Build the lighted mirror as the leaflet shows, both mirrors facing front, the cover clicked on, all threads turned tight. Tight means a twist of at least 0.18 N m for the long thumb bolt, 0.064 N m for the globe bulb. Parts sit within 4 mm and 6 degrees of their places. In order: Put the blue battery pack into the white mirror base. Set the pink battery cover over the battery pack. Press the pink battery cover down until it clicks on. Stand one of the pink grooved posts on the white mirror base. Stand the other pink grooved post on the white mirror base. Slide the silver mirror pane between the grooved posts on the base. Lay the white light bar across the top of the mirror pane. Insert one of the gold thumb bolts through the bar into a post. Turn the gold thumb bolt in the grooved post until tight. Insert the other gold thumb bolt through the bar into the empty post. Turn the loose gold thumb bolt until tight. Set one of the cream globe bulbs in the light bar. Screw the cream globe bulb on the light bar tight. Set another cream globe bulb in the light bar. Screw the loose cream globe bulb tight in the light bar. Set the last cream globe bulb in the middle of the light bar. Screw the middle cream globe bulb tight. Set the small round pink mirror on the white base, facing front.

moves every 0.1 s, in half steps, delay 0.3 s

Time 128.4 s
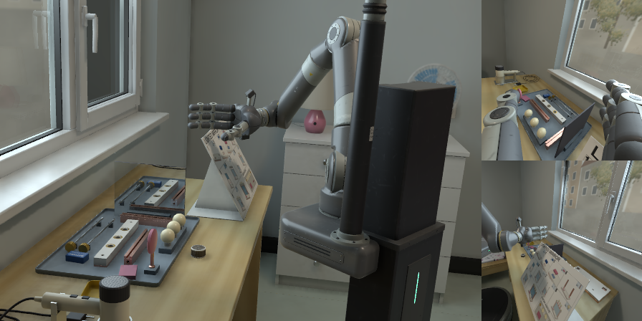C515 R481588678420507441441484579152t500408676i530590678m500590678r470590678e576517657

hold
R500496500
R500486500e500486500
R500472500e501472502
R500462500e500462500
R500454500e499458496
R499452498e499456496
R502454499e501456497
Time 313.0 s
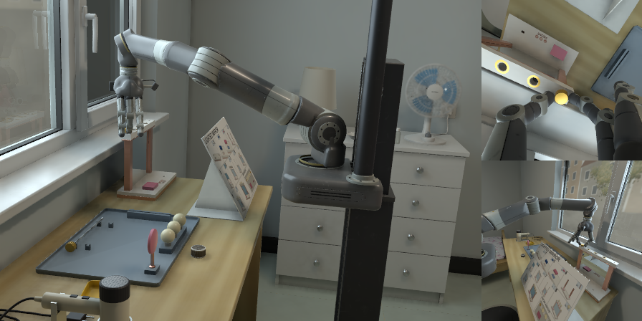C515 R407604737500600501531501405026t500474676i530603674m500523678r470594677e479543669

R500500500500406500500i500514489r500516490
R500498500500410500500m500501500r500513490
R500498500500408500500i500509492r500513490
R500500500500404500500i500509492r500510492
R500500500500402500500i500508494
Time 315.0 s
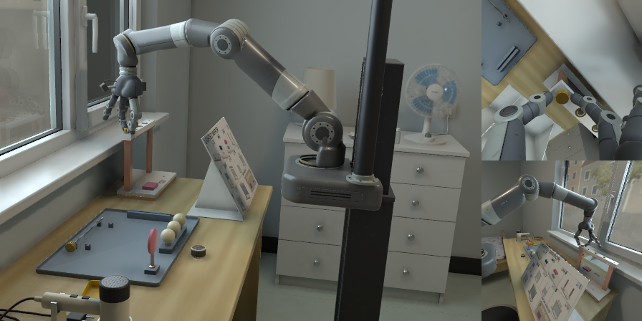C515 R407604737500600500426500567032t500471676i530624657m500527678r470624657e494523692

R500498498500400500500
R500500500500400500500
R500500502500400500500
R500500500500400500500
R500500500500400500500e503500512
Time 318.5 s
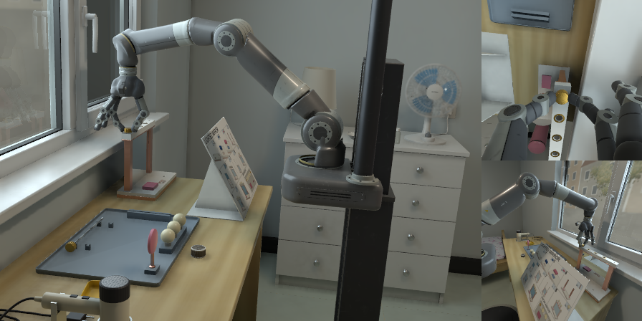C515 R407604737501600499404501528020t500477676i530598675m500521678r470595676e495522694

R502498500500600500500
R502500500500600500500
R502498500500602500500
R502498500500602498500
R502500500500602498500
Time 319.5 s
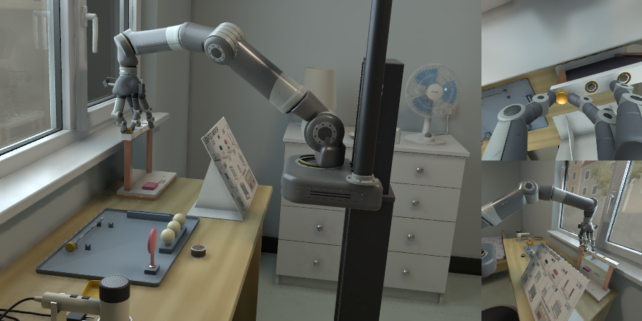C515 R407604737500600499562501578020t500477676i530596676m500521678r470594676e489527682

R502500498500600500500
R502498498500600500500
R502498498500600500500
R502500498500602500500e479530477
R502498498500602500500
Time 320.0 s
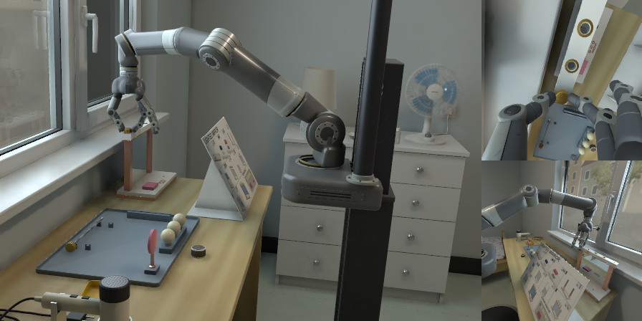C515 R407604737499600500600501492020t500477676i530596676m500521678r470594676e485532675

R500498498500600500500
R500498498500596500500
R500500500500580500500e483534489
R500498500498558500500e483538489
R500498500498530500500
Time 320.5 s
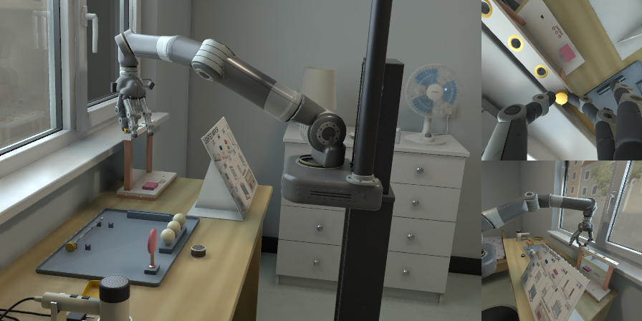C515 R407604737499600501550501413020t500477676i530596676m500520678r470594676e481540670

hold
hold
hold
Rt500505499i500499500m500493498e498506498
R500498498500498500500t500499500i500501500m500499500
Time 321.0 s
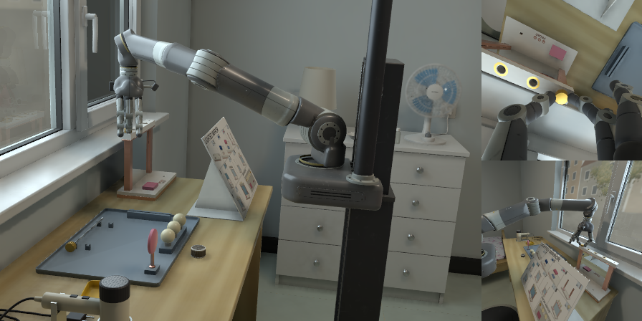C515 R407604737500600500524500403020t500477676i530596676m500520678r470594676e478545668

Rt500498500i500501500m500501500e496512496
R500500500500494500500t500497500m500503500
R500500500500476500500t500497500i500499500m500504500
R502500500500454500500t500497500m500504500
R502500502500426500500
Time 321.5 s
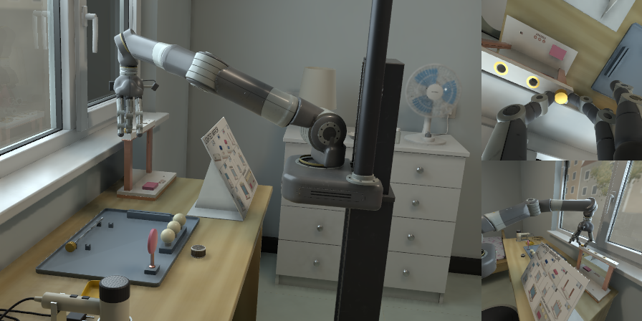C515 R407603737500600500527500404024t500474676i530597676m500522678r470594676e477547668

R500500500500404500500i500512493r500513494
R500498500500396500500i500519489m500501500r500517491
R500498500500394500500i500522486m500501500r500520488
R500500500500394500500i500517488r500516489
R500500500500396500500i500511492r500513490
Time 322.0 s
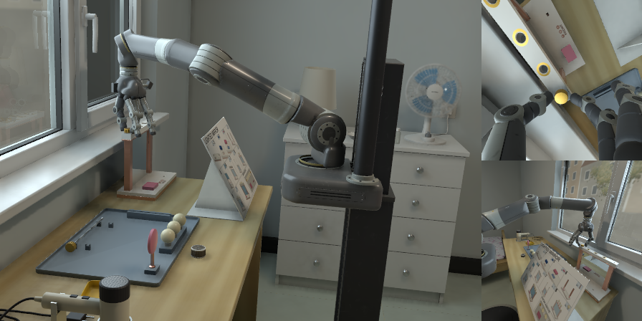C515 R407604737500600500585500447031t500471676i530605671m500526678r470604672e481540671

R500498500500394500500i500506495r500509493
R500498500500394502500i500503497
R500500500500396502500
R502500500500396500500i500502499
R500500500500394500500
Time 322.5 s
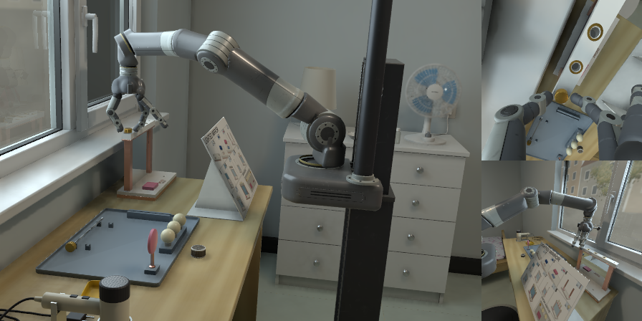C515 R407603737500600500589501545032t500471676i530623658m500527678r470624658e486531677

R500498500500394500500r500500499
R500498500500396500500
R500498500500396500500r500501499
R500500500500394500500r500503497
R500500500500394500500r500503497e509490516
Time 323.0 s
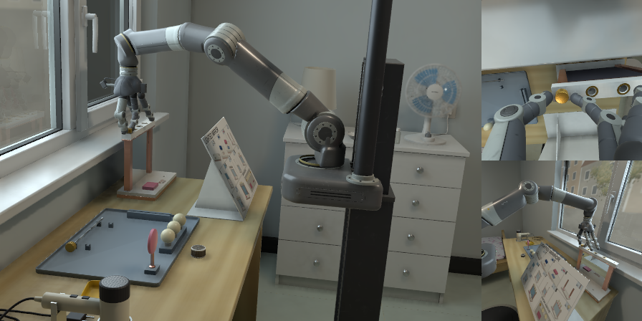C515 R407603737500600500508500600032t500471676i530625657m500527678r470622660e490526684

R502500500500396500500r500505496
R500500500500396500500r500503497
R500500502500396500500
R500500500500394500500r500504496
R500500498500394500500r500503497
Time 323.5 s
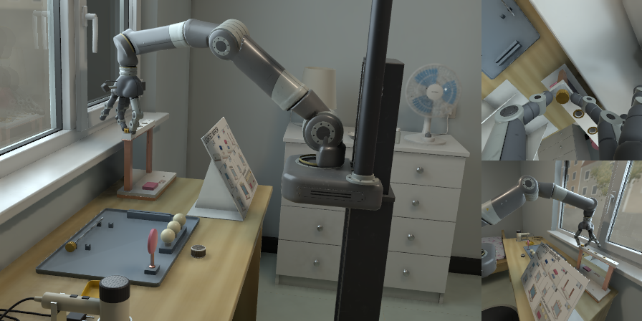C515 R407604737500600500419500559032t500471676i530625657m500527678r470622660e493523689

R500500500500394500500
R500500502500396500500
R500498500500396500500r500503497
R502498498500396500500
R502500500500394498500r500503497
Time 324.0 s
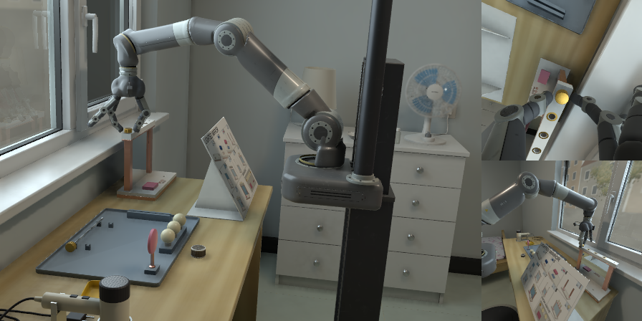C515 R407604737500600500408500462032t500471676i530625657m500527678r470619662e496521695

R500502502500396498500r500506494
R498502500500402500500
R500500498500418500500e504500508
R502498500500440500500
R500500500500468500500
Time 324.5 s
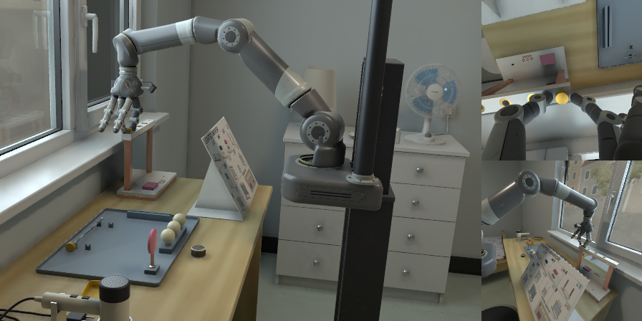C515 R407604737500600501482501402032t500471676i530625657m500527678r470618662e498521701

R500500500500490500500
R500500500
hold
Rt500504500m500496500
Rt500506500m500495500
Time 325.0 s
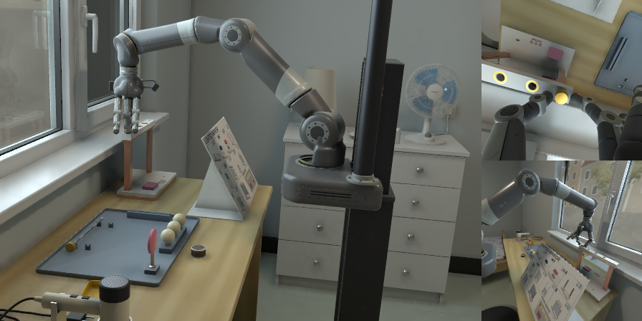C515 R407603737500600501511501401032t500471676i530625657m500527678r470619662e499521702

Rm500495500
Rt500506500m500495500
R500500500500502500500t500503499m500497499
Rt500506498i500496504m500492497r500503497
R500500498500504500500t500509496i500493506m500486494r500499501
R500500500500520500500i500493506r500495504
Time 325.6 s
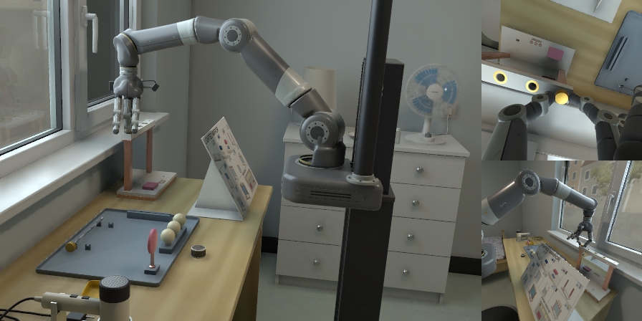C515 R407603737500600501510501401022t500476677i530625657m500522679r470619662e499521702

R500498500500542500500t500510496i500492506m500485495r500494504
R500498500500568500500i500492506r500494505
R500498500500588500500i500492506r500494504
R500498500500598500500i500492505r500492505
R500498500500600500500i500492505
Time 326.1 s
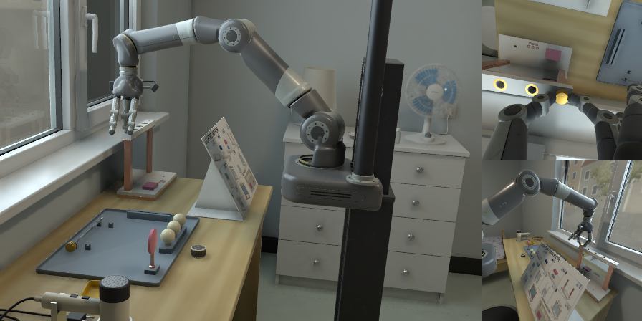C515 R407604737500600501486501401020t500477676i530616664m500521678r470612667e498521700

R500498500500600500500i500493504r500495503
R500498500500600500500i500492504r500495502
R500498500500600500500
R502498500500600500500i500494503r500496502
R502498500502600500500i500494503r500495502
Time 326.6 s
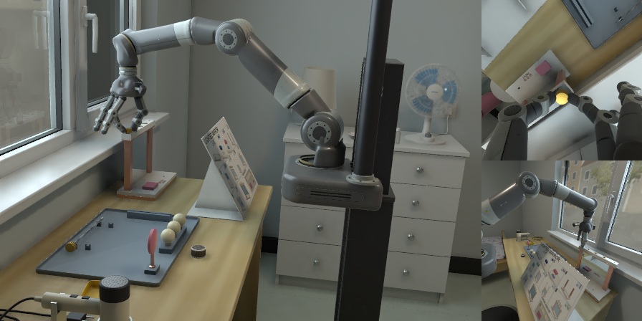C515 R407604737501600500412501453020t500477676i530604672m500521678r470604672e496522695

R502498500500600500500e489506473
R502498500500600500500
R502498500500600500500r500498501
R502498500500600500500
R502498500500600500500
